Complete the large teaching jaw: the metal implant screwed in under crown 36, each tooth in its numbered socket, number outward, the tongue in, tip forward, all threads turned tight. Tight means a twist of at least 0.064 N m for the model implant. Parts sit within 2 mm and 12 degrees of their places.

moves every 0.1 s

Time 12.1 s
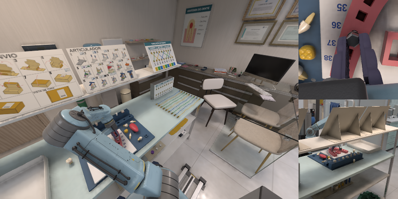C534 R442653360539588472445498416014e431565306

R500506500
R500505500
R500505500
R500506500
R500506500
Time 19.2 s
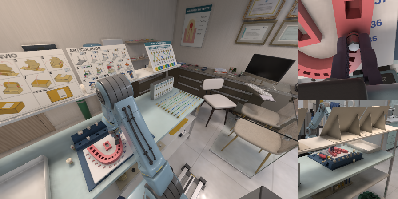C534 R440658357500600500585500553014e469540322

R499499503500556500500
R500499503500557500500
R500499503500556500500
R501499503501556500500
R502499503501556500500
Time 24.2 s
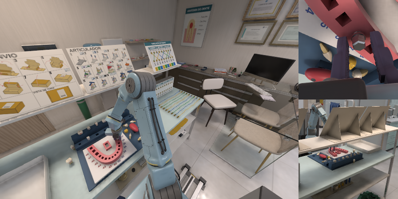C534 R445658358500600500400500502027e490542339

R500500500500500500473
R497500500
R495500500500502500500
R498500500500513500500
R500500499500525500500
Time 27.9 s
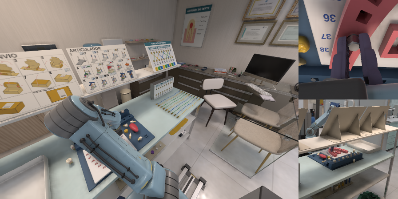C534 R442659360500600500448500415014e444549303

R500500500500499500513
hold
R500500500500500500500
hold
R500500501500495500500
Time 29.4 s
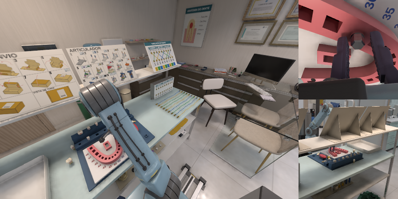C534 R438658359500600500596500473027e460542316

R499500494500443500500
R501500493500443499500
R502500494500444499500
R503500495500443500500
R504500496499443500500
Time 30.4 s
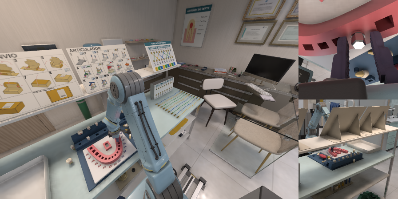C534 R442658356500600500467500594027e478539329

R505500503500444500500
R505500504500442500500
R504500505499443500500
R503500505499447500500
R501500504500459500500
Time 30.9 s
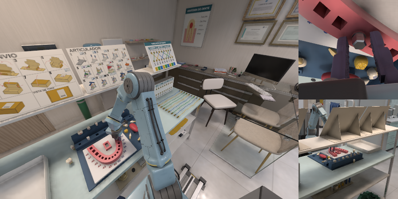C534 R445658358500600500402500519027e488542338

R500500503500473500500
R500500501500488500500
hold
R500500500500500500500
hold
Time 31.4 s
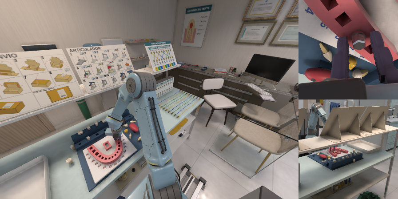C534 R445658359500600500400500502027e490542340

hold
R497501499500500501473
R495501499500502501500
R496500499499512500500
R498500499499525500500
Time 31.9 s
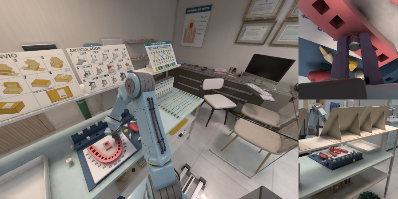C534 R443658358500600499401500515014e489543340

R499500498500540500500
R499500497500551499500
R499500498500557500500
R499500498500557500500
R498500498500558499500
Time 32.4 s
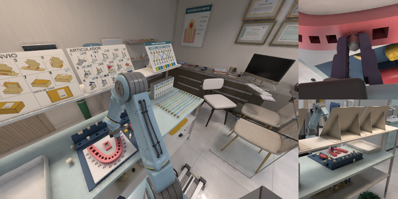C534 R442658357499600500458500591014e482540333

R498500499500557499500
R498500499500557500500
R498500500500558500500
R498500500499557499500
R499500501499557500500
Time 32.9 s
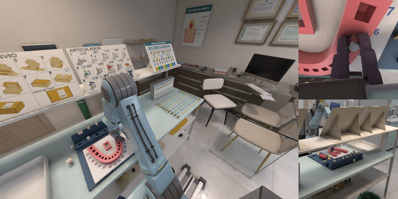C534 R440659357499600500561500579014e473540325

R499500501499557500500
R499500502499558500500
R500499502499557500500
R500499502499557500500
R501499502499557500500
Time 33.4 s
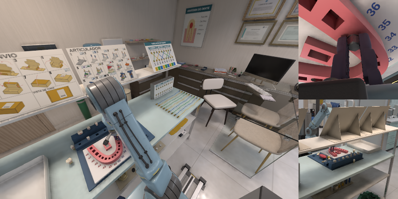C534 R440659359500600500598500483014e464541319

R501499502499558500500
R502499502500557500500
R502499501500556501500
R502499501500557501500
R503499501500557501500
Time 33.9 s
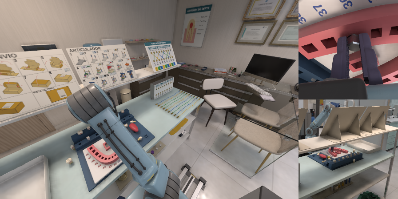C534 R441659360500600500529500404014e454544311

R503499500500557501500
R503498500500555501500
R502498500500545501500
R501498500501532501500
R500498500501517501500
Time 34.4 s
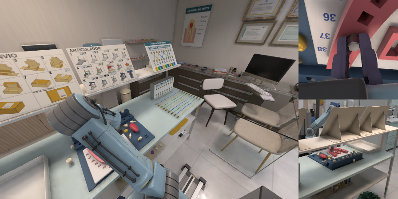C534 R442659360500600500450500413014e445549304

hold
R500498501500500500500
hold
hold
R500498501500499500513
hold
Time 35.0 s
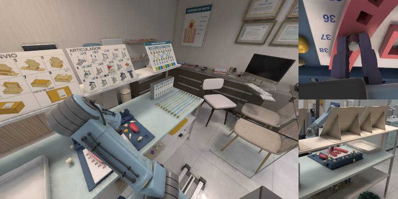C534 R442659360500600499448499414014e445549304

hold
hold
R500501500500498500500
R500500502500488500500
R500500505500475500500
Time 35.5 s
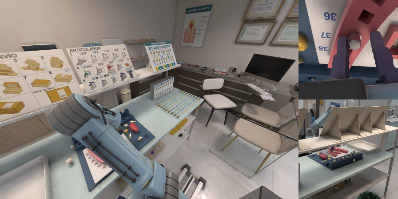C534 R442659360500600500455500411027e446548305

R498500505500460500500
R495501502500449500500
R494500499500444500500
R495500498500443500500
R495500497500443500500
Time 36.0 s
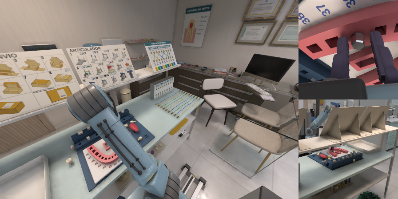C534 R440659361499600500546500411027e455544313

R495500496500443499500
R496500495500443499500
R498500494500444500500
R499500494500444500500
R500500493500444499500
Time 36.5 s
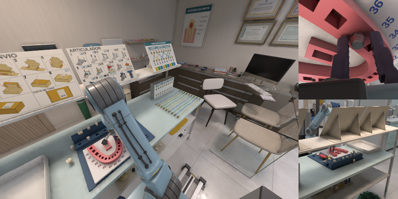C534 R438659358499600500600501499027e464541319

R501500493500443499500
R503500494500443500500
R504500496500443500500
R505500497500443500500
R506500497500444500500
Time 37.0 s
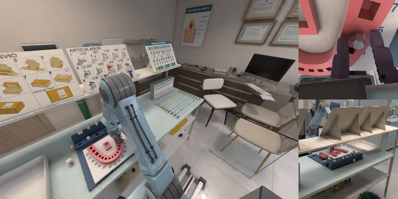C534 R440659356500600500556500583027e472540325

R507500498500443500500
R506501500500443500500
R506501501500443500500
R506500502500443500500
R505500504500443500500
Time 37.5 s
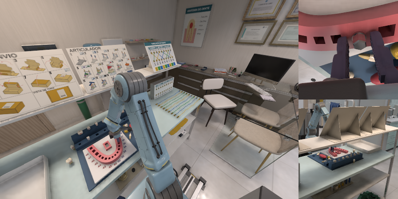C534 R443659356500600500443500582027e482540333

R504500505500443500500
R503500505500446500500e514505514
R501500505500455500500e511505511
R500500504500468500500e508504509
R500500502499483500500e505502505
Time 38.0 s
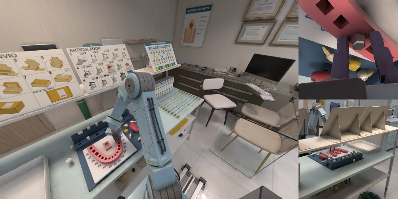C534 R444659358500600500400500507027e489542339

hold
hold
hold
R498500500501500500473
R495500499501502500500
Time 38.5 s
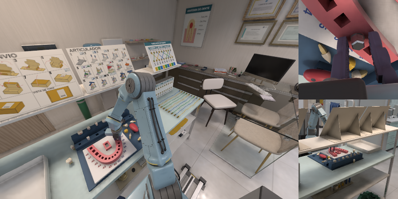C534 R444659359500600500400500502020e489543340

R496500499501512500500
R499500499500524500500
R500500498500537500500
R500500497500548500500
R499500497500553500500
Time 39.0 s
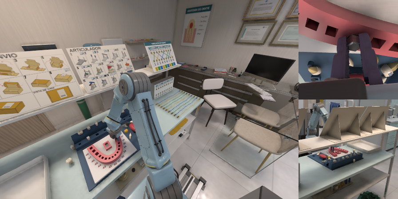C534 R443659357500600500421500561014e484541336

R499500498500554500500
R499500498500554500500
R499500498500554500500
R499500499500554500500
R499500499500554500500
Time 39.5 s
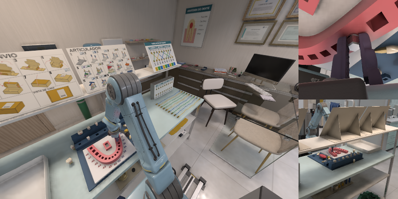C534 R441659357500600500510500599014e476540329

R499500500500555500500
R499500500500555500500
R499500500500554500500
R500499501500552500500
R500499500500543500500
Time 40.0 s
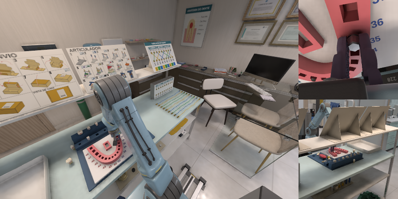C534 R440659358500600501585500553014e468540322

R500499500500531500500
R501499499500517500500
R501499498500506500500
R501499498
hold
R501499498500501500500
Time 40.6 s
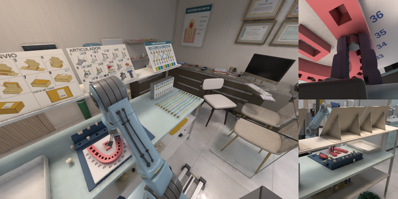C534 R440659358500600501597500526014e466541320

R501499498500507500500
R501499499500513500500
R500499499500515500500
R500499499500516500500
R500499499500517501500
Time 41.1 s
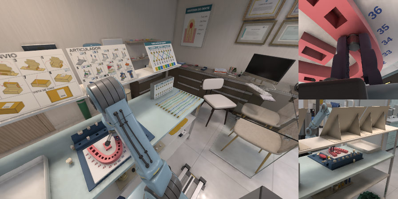C534 R440659359500600501600500504014e464541319

R500499499500516501500
R500499499500512500500
R500499499500508500500
R500500500500498500500
hold
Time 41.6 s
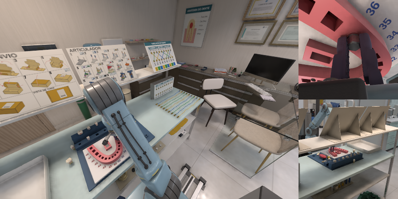C534 R439659359500600501599500490014e463541318

hold
hold
hold
R500500500500502500500
R500500500500505500500
hold
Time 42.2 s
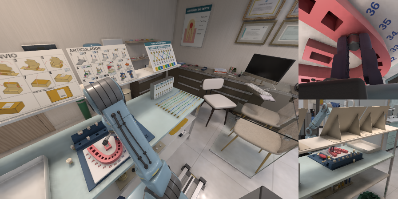C534 R439659359500600501599500488014e462541318

hold
R500500500500502500510
R500500500500502500504
hold
hold
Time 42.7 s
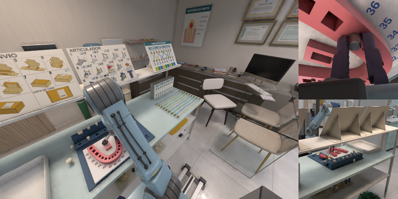C534 R439659359500600501599500486018e462541318

R501500500500500500503
R500500500
R500499500
R500492501500499500500
R500485501500497500503
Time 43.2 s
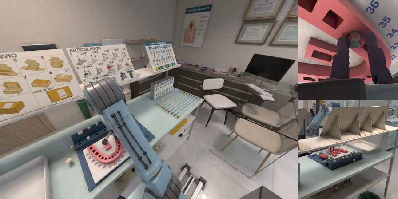C534 R439657359500600501599500487023e463541317

R503485504500487499500
R505490507501476498504
R507496509501470498500
R507499509501466498503
R508501510500465497500
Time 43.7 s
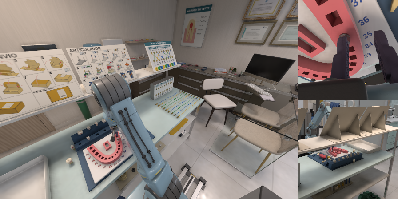C534 R442653363502600503595497532031e469538319

R508502510500465497504
R508503510500464497500
R508504509500464497503
R508505510500464496500
R508504510500465496504
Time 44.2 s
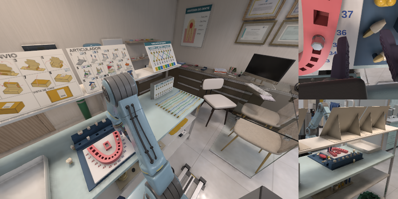C534 R447655369506600505547493588040e473540326

R508504510500465496500
R509504510499465496504
R508504510499464496500
R508504509499464496503
R508504509498465496500
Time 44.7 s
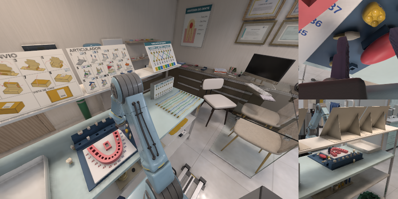C534 R451657374508599509480493598049e478541332

R508504510498466495503
R508504509498469495500
R506503507498472496500
R505502506499479497500
R503502504500486498500
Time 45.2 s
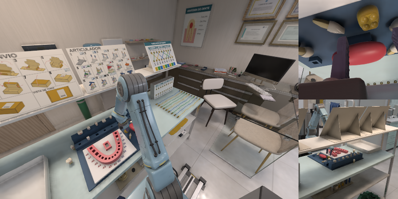C534 R455659378511599511435499576052e482543337

R501501502500493499500
hold
hold
hold
R499503501498500501497
R498506502497499503490
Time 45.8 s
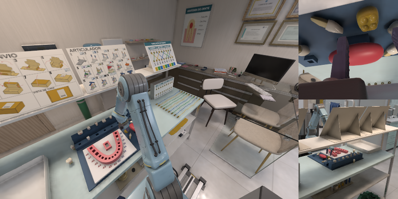C534 R455659379511599511432500573052e482544339

R498510504496499504500
R497512504495499505495
R497515504495498505500
R497515504497499504500
R498513502
